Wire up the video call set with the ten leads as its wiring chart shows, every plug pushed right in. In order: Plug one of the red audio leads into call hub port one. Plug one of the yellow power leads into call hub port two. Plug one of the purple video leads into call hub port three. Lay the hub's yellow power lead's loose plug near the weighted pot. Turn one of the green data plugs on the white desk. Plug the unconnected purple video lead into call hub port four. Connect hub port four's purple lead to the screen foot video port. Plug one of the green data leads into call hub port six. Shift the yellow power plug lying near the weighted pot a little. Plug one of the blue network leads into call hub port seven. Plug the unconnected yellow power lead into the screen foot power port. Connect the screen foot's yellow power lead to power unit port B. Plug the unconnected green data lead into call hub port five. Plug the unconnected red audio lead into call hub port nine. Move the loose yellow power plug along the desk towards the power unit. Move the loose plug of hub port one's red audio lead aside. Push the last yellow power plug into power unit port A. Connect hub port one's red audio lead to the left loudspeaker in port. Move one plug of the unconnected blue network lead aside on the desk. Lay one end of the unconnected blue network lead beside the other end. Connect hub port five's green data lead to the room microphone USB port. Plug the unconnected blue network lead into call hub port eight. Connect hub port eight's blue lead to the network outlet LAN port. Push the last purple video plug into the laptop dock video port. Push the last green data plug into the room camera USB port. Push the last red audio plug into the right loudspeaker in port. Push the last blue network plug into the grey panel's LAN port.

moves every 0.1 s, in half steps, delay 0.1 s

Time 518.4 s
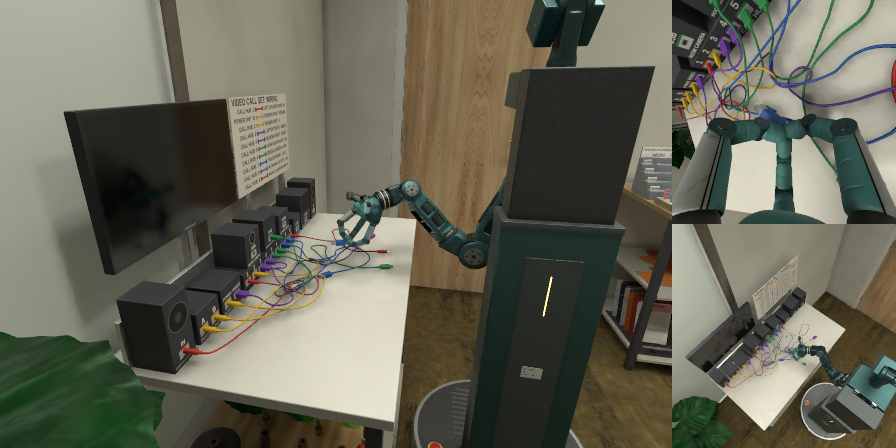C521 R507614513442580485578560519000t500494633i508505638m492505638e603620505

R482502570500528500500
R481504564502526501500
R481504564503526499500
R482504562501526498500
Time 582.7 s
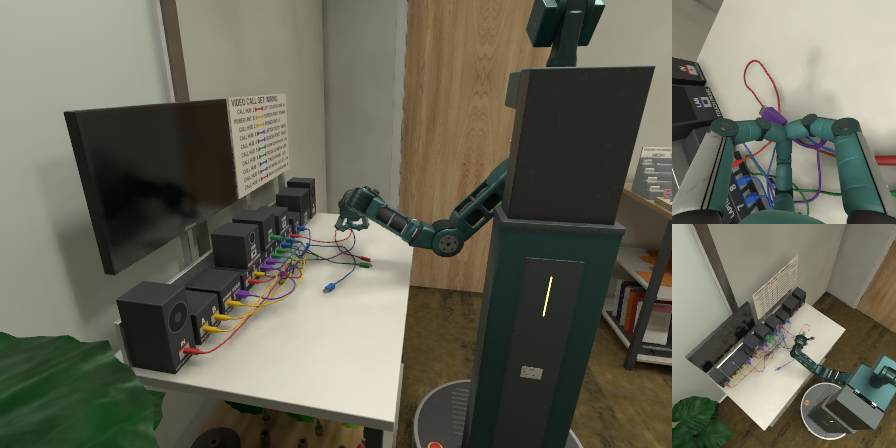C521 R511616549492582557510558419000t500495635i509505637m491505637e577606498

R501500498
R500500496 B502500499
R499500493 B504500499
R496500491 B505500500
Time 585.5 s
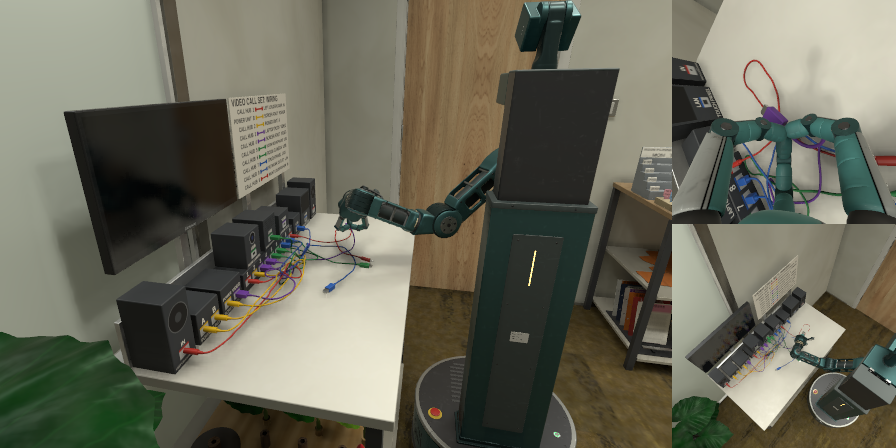C521 R511616549492581558510558419000t500495635i509505638m491505638e579599515

R496500482 B510500500
R497500483 B508500500
R497500485 B507500500
R497498487 B506500500
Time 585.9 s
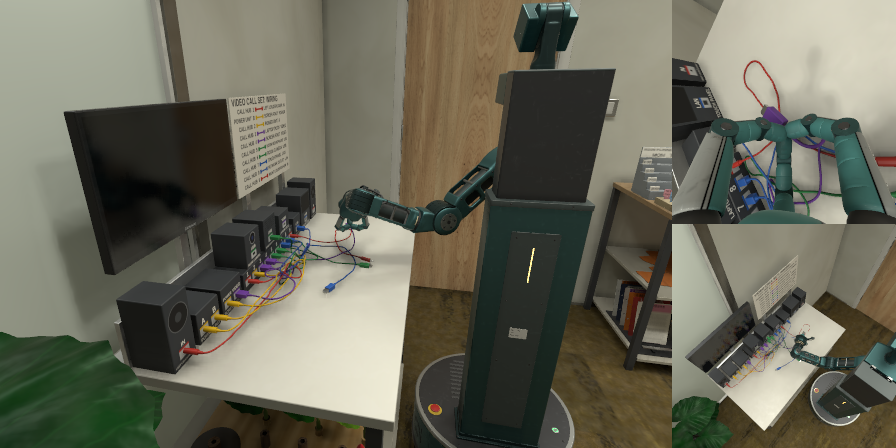C521 R511616550492581558510558419000t500495635i509505638m491505638e579597517

R497500492 B505500500
R498500495
B501500500
hold
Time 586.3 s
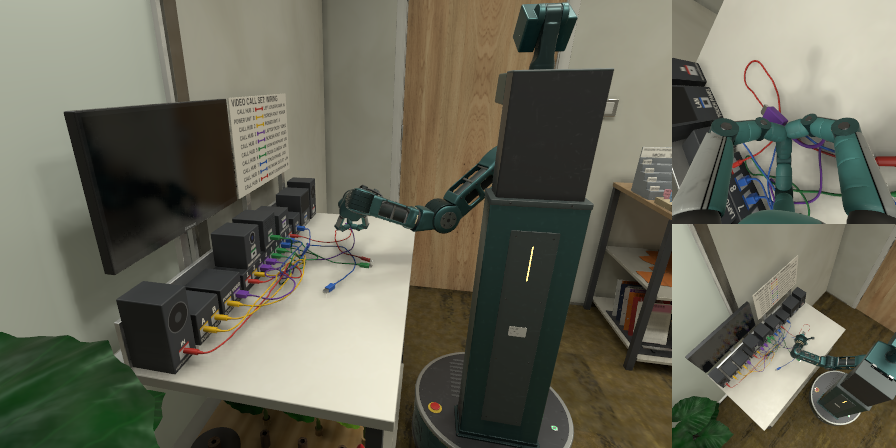C521 R511616550492582557510558419000t500495635i509505638m491505638e579596518

hold
hold
R494494499500492500500
R486488497502482501500
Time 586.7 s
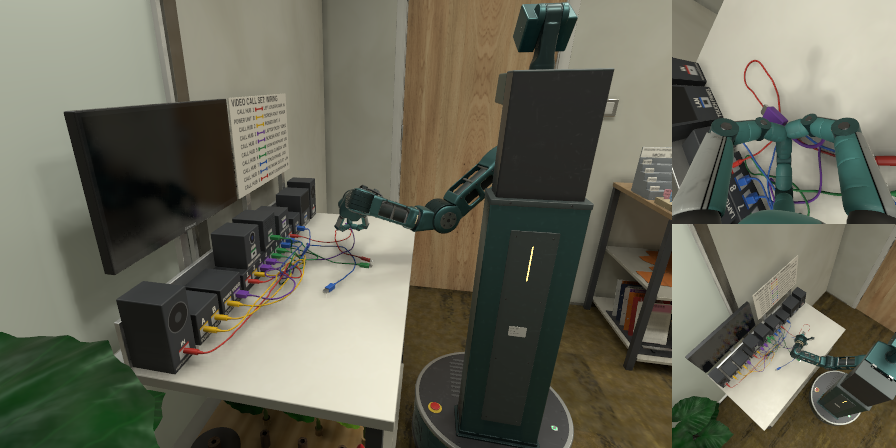C521 R511616550492582557511558419000t500495635i509505638m491505638e579596518

R475478492502468501500
R465472489502456501500
R458474490501448503500
R455478491503446504500
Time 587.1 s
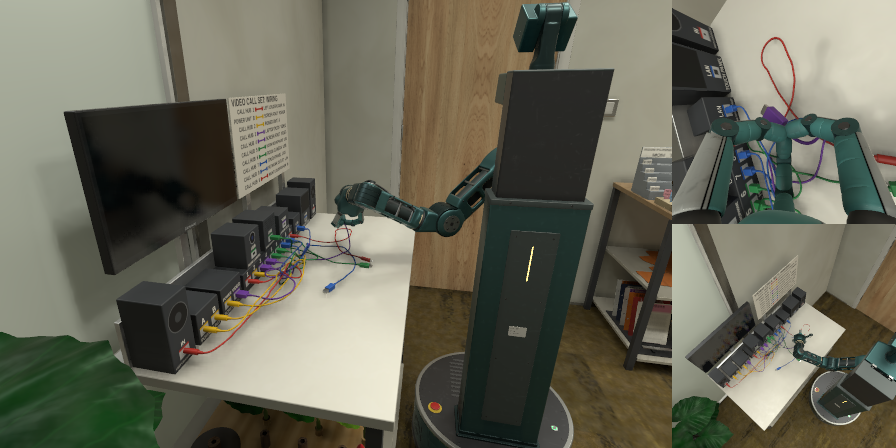C521 R504611548477581554532559426000t500495635i509505638m491505638e582599519

R455482491503446504500
R455486491503446504500
R455492491501446503500
R455496491502446501500
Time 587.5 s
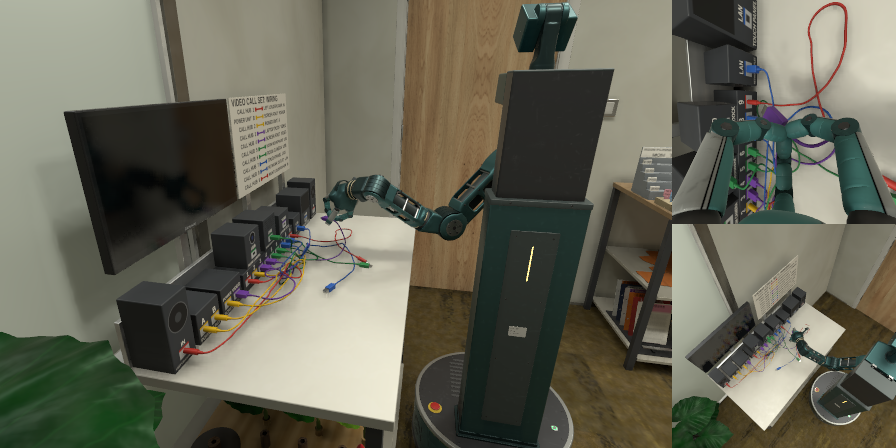C521 R493608545455579541557561445000t500495635i509505638m491505638e585604522

R455502491503446504500
R454506492503448504500
R453512496501454503500
R448516500499464502500
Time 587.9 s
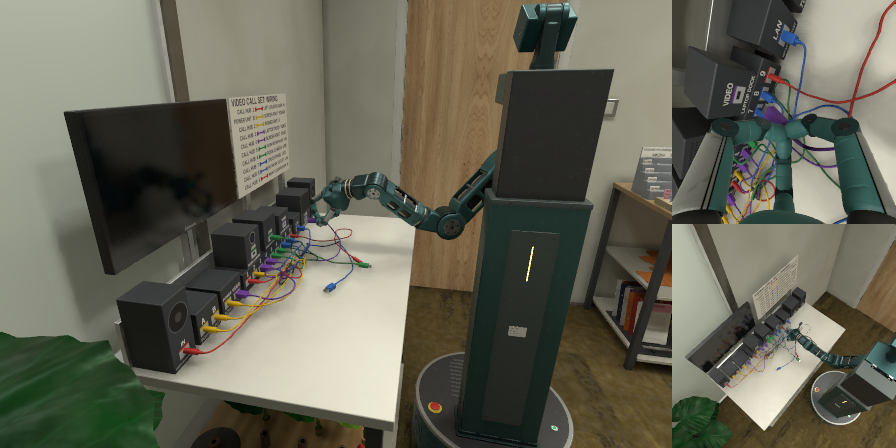C521 R483608543442578523573562472000t500495635i509505638m491505638e587606529

R446518504499478502500
R448516509
R461512510
R477506506
